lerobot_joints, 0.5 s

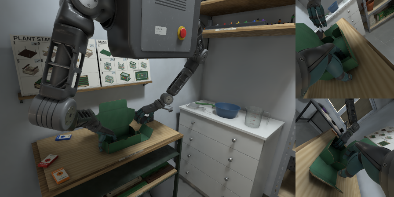R joints 38 62 -109 102 42 20 -28, 269 -165 995, 34 31 -89, 4 94 34, 46, tips 15 16 125, 22 77 125, 4 77 125, -13 78 121. L joints -10 24 -36 91 48 -52 -71, 258 89 911, -1 5 -100, -2 100 5, 62, tips 15 -8 124, 21 -85 125, 4 -85 125, -12 -86 122. Torso joints 696. Base. Camera -505 443 1446, 73 -62 -29, -64 -77 2
{"right_j1.pos": 37.6, "right_j2.pos": 62.1, "right_j3.pos": -109.4, "right_j4.pos": 102.4, "right_j5.pos": 42.1, "right_j6.pos": 19.6, "right_j7.pos": -28.5, "right_grip.pos": 48, "right_thumb_x.pos": 15.1, "right_thumb_y.pos": 16.1, "right_thumb_z.pos": 124.6, "right_index_x.pos": 21.5, "right_index_y.pos": 77.5, "right_index_z.pos": 125.5, "right_middle_x.pos": 3.6, "right_middle_y.pos": 77.0, "right_middle_z.pos": 125.1, "right_ring_x.pos": -12.7, "right_ring_y.pos": 78.0, "right_ring_z.pos": 121.4, "left_j1.pos": -10.2, "left_j2.pos": 23.8, "left_j3.pos": -36.0, "left_j4.pos": 90.9, "left_j5.pos": 48.4, "left_j6.pos": -52.4, "left_j7.pos": -70.8, "left_grip.pos": 64, "left_thumb_x.pos": 15.0, "left_thumb_y.pos": -8.3, "left_thumb_z.pos": 124.3, "left_index_x.pos": 20.9, "left_index_y.pos": -84.7, "left_index_z.pos": 125.3, "left_middle_x.pos": 4.0, "left_middle_y.pos": -85.0, "left_middle_z.pos": 125.0, "left_ring_x.pos": -12.3, "left_ring_y.pos": -86.0, "left_ring_z.pos": 121.7, "t1.pos": 696.4, "forward.pos": 0.0, "left.pos": 0.0, "turn_left.pos": 0.0}

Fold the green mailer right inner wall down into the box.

{"right_j1.pos": 47.7, "right_j2.pos": 56.7, "right_j3.pos": -126.7, "right_j4.pos": 84.3, "right_j5.pos": 29.2, "right_j6.pos": 48.9, "right_j7.pos": 3.5, "right_grip.pos": 48, "right_thumb_x.pos": 14.7, "right_thumb_y.pos": 16.0, "right_thumb_z.pos": 124.9, "right_index_x.pos": 21.5, "right_index_y.pos": 77.5, "right_index_z.pos": 125.4, "right_middle_x.pos": 3.6, "right_middle_y.pos": 77.1, "right_middle_z.pos": 125.0, "right_ring_x.pos": -12.7, "right_ring_y.pos": 78.0, "right_ring_z.pos": 121.4, "left_j1.pos": -10.0, "left_j2.pos": 23.1, "left_j3.pos": -36.5, "left_j4.pos": 89.7, "left_j5.pos": 46.6, "left_j6.pos": -52.3, "left_j7.pos": -69.9, "left_grip.pos": 71, "left_thumb_x.pos": 15.8, "left_thumb_y.pos": -7.8, "left_thumb_z.pos": 123.9, "left_index_x.pos": 20.9, "left_index_y.pos": -91.6, "left_index_z.pos": 125.3, "left_middle_x.pos": 3.0, "left_middle_y.pos": -91.0, "left_middle_z.pos": 127.0, "left_ring_x.pos": -12.3, "left_ring_y.pos": -86.2, "left_ring_z.pos": 121.7, "t1.pos": 695.7, "forward.pos": 0.0, "left.pos": 0.2, "turn_left.pos": 0.0}
